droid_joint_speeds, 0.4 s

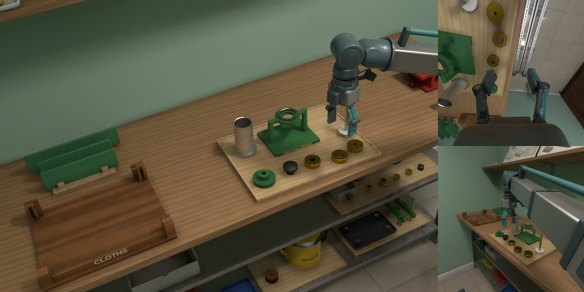R joints 20 104 134 171 0 -104 -31, 747 -254 182, 0 0 -100, -18 98 0, 64. Torso joints 613. Camera 1422 634 1035, -26 -73 -63, -91 41 -10

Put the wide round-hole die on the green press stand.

[0.12, -0.26, -0.032, -0.034, -0.01, 0.27, -0.28, 0.33, 0.000]
